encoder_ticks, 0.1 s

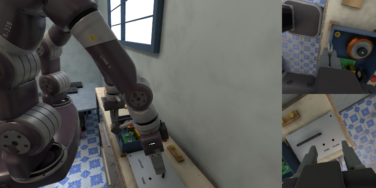R joints 18 -5 25 124 2 19 -2, 374 -290 1002, 29 -9 -95, -31 -95 -1, 61. L joints -29 -3 40 111 0 31 120, 313 49 941, 1 0 -100, 100 1 1, 8. Torso joints 692. Base. Camera 196 -556 1336, 36 85 -38, 93 -37 5
2254,1989,2328,3457,2066,2265,2029,61,1717,2019,2505,3315,2043,2395,3413,8,692,0,0,2048

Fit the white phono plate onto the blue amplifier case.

2254,1989,2328,3457,2065,2265,2029,61,1716,2026,2512,3314,2041,2383,3415,0,692,0,0,2048
